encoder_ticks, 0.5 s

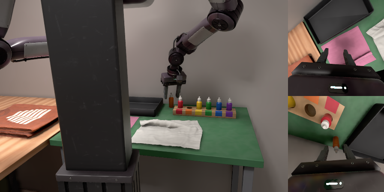R joints 42 25 -62 55 -43 -31 71, 587 -161 62, 29 11 -95, -33 94 1, 50. L joints -5 25 -29 110 -29 -74 20, 412 125 145, 34 0 -94, -67 -71 -24, 50. Torso joints 933. Base. Camera -594 -161 416, 95 11 -29, 10 -99 -4
2526,2327,1340,2678,1554,1698,2851,50,1988,2337,1720,3304,1719,1206,2275,50,933,0,0,2048

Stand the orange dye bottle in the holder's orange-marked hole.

2523,2306,1329,2633,1586,1714,2825,15,1987,2337,1719,3304,1719,1207,2275,50,933,0,0,2048
